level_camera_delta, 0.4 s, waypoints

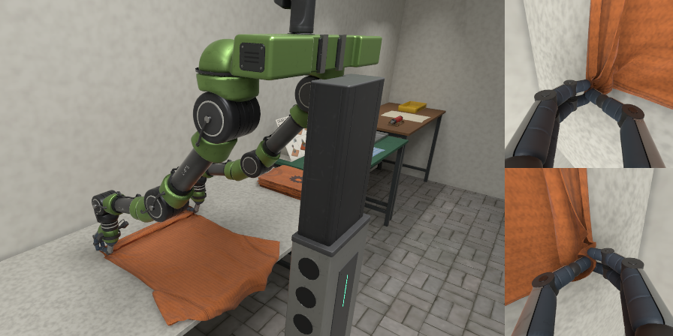R -283 826 1568, -47 81 36, -64 -59 50, 0, tips 0 -4 140, 12 6 144, -12 8 144. L -559 826 1216, -47 81 36, 64 59 -50, 0, tips 0 3 140, 12 -6 144, -12 -4 144. Base. Camera 1670, 1 36 93, 100 -3 0

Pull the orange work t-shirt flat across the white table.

R500512499t500520487i500482490m500480490 L500511499t500479486i500520490m500518490
